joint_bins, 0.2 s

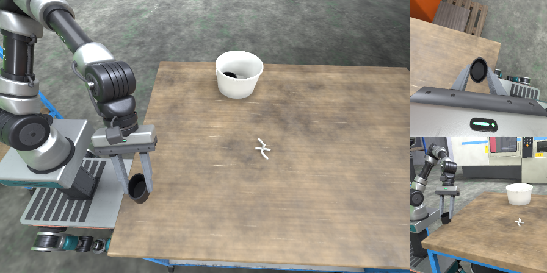R joints 111 -38 81 117 20 54 -133, 410 -159 1153, 6 -45 -89, -99 -13 0, 48. Torso joints 245. Camera 588 -346 1657, -2 57 -82, 100 4 0

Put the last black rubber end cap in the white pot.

113 131 130 117 125 133 127 91 128
